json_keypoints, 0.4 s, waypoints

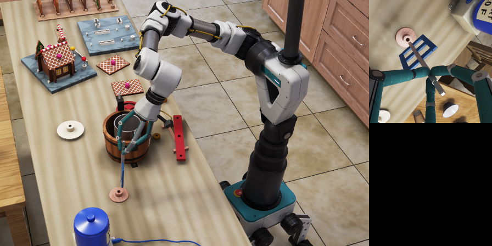R 711 43 221, 49 -1 -87, 87 -3 49, 5, tips 0 -8 199, 7 3 199, -10 6 199. Base. Camera 1202 1118 1435, -41 -61 -68, -86 50 6
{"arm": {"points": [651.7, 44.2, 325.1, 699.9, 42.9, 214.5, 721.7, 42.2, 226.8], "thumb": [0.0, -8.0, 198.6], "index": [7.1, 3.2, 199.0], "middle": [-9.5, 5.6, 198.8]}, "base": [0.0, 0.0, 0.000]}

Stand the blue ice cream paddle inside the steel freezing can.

{"arm": {"points": [608.4, -60.1, 443.4, 651.6, -53.1, 331.2, 669.3, -50.1, 340.0], "thumb": [0.0, 1.5, 195.3], "index": [-7.4, -1.6, 193.6], "middle": [4.0, -1.6, 193.1]}}
